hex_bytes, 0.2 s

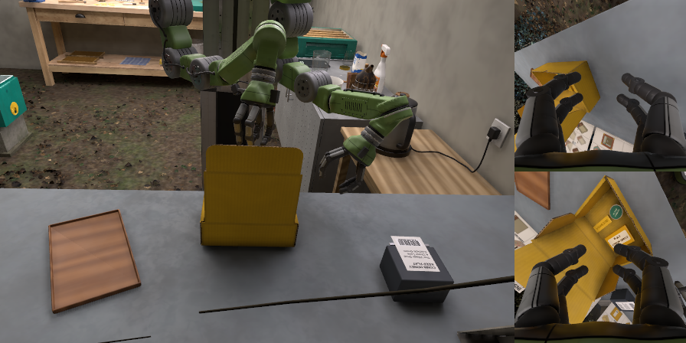R 14 426 816, -12 92 -38, 56 38 74, 39, tips 18 -28 146, 18 28 146, -18 28 146, -18 -28 146. L 256 561 858, -54 83 -14, 83 50 -25, 58, tips 18 38 146, 18 -36 147, -18 -36 146, -18 36 147. Base. Camera 674, 3 54 84, 100 -6 0

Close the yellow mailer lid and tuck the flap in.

7A572E79587076964BAF880080080080080080080080080080080080071B7938A389982B73385E800800800800800800800800800800800800800800800
